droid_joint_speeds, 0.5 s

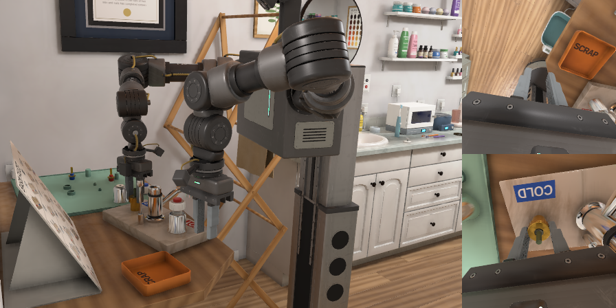R joints 92 16 -108 104 -72 -3 146, 476 -118 73, 0 0 -100, -52 85 0, 36. L joints 120 56 -129 129 -70 4 3, 401 375 165, 0 0 -100, 43 -90 0, 28. Torso joints 786. Base. Camera 662 1221 550, -33 -91 -24, -94 34 3

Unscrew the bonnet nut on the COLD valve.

[0.13, -0.04, -0.18, 0.02, 0.17, 0.07, -1.99, 0.77, 0.02, 0.00, 0.00, 0.00, -0.01, 0.02, 0.00, 0.75, -0.006, 0.000, 0.000, 0.000]
